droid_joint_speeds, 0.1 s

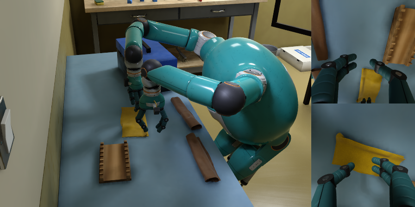R joints 130 46 -83 99 104 -86 -24, 480 -14 74, 0 -1 -100, -26 97 -1, 40, tips 0 -29 146, 12 28 147, -12 28 147. L joints 134 83 -89 118 -71 86 61, 453 218 106, 0 0 -100, 100 -3 0, 30, tips 0 24 145, 12 -23 147, -12 -23 147. Torso joints 337. Base. Camera 643 1180 788, -18 -84 -51, -98 21 0

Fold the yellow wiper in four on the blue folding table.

[0.02, -0.10, -0.02, -0.13, 0.01, 0.00, 0.53, 0.68, 0.000, 0.000, 0.000, 0.000, 0.000, 0.000, 0.000, 0.000, 0.000, -0.02, 0.19, 0.03, 0.02, 0.01, 0.07, -0.16, 0.76, 0.000, 0.000, 0.000, 0.000, 0.000, 0.000, 0.000, 0.000, 0.000, 0.000, 0.000, 0.000, 0.00]
